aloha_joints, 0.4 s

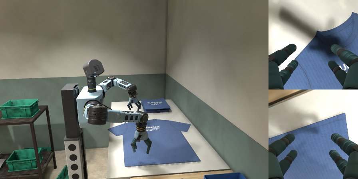R joints -22 110 13 126 -80 71 59, 374 -324 104, 0 0 -100, -95 32 0, 67, tips 19 -42 131, 19 41 131, -19 41 131, -19 -41 131. L joints 110 71 -108 132 -99 97 31, 390 300 142, 13 27 -95, 88 -47 -1, 64, tips 19 41 131, 19 -39 131, -19 -39 131, -19 39 131. Torso joints 668. Base. Camera 244 -1409 801, 8 96 -27, 100 -9 -2
[1.922, 1.241, -1.882, 2.298, -1.729, 1.684, 0.541, 0.57, 0.019, 0.041, 0.131, 0.019, -0.039, 0.131, -0.019, -0.039, 0.131, -0.019, 0.039, 0.131, -0.382, 1.927, 0.227, 2.200, -1.400, 1.238, 1.033, 0.60, 0.019, -0.042, 0.131, 0.019, 0.041, 0.131, -0.019, 0.041, 0.131, -0.019, -0.041, 0.131, 0.668, 0.000, 0.000, 0.000]

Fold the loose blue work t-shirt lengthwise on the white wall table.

[1.819, 1.277, -1.896, 2.249, -1.676, 1.536, 0.753, 0.55, 0.019, 0.038, 0.131, 0.019, -0.036, 0.131, -0.019, -0.036, 0.131, -0.019, 0.036, 0.131, -0.503, 1.968, 0.261, 2.193, -1.436, 1.148, 0.887, 0.55, 0.019, -0.039, 0.131, 0.019, 0.037, 0.131, -0.019, 0.037, 0.131, -0.019, -0.037, 0.131, 0.668, 0.000, 0.000, 0.000]
